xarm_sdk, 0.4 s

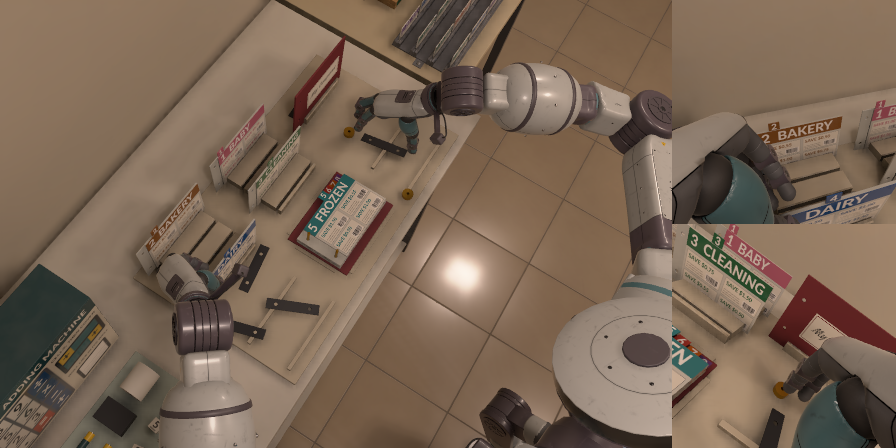R 764 -284 66, 0 0 -100, 97 23 0, 110, tips 22 -7 154, 30 123 155, 6 125 155. L 802 236 143, -2 -46 -89, -99 -14 9, 16, tips 21 -40 153, 30 -76 154, 6 -76 154. Base. Camera 413 494 1386, 20 -37 -91, -76 -64 9
right.set_servo_cartesian([764.5, -283.9, 65.6, -179.8, -0.3, 103.2])
right.set_gripper_position(787)
right.move_thumb(21.7, -6.6, 153.5)
right.move_index(29.6, 123.2, 155.2)
right.move_middle(5.8, 124.9, 154.6)
left.set_servo_cartesian([801.7, 236.2, 143.1, 174.0, -26.9, -79.2])
left.set_gripper_position(116)
left.move_thumb(21.2, -39.7, 153.4)
left.move_index(30.2, -76.1, 154.4)
left.move_middle(5.5, -76.5, 154.4)
base.move(0.0, 0.0, 0.0)

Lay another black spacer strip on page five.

right.set_servo_cartesian([764.4, -284.2, 43.1, -179.9, -0.3, 103.2])
right.set_gripper_position(721)
right.move_thumb(21.7, -0.8, 154.0)
right.move_index(30.1, 118.4, 155.0)
right.move_middle(5.8, 119.9, 154.6)
left.set_servo_cartesian([801.6, 237.1, 112.3, 174.0, -26.9, -79.1])
left.set_gripper_position(117)
left.move_thumb(21.3, -39.5, 153.4)
left.move_middle(5.6, -75.8, 154.4)
base.move(0.2, -0.1, 0.0)
